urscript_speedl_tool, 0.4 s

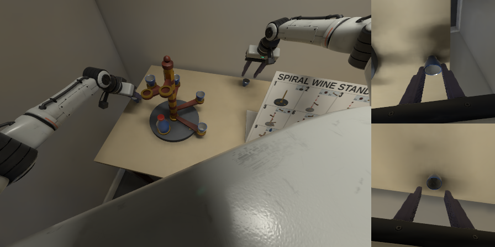R 353 467 625, 7 95 29, -97 0 22, 53. L -264 507 496, 12 85 51, -97 0 22, 37. Base. Head -23 57. Camera 545, 0 84 54, 100 0 0

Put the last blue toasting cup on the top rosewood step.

speedl(in_tool([0.000, 0.000, 0.000, 0.00, 0.00, 0.00]), a=5) # right
rq_move(149) # right
speedl(in_tool([-0.059, -0.013, -0.187, 0.00, 0.00, 0.00]), a=5) # left
rq_move(255) # left
set_base([0.000, 0.000, 0.000])
set_head([0.00, 0.00])
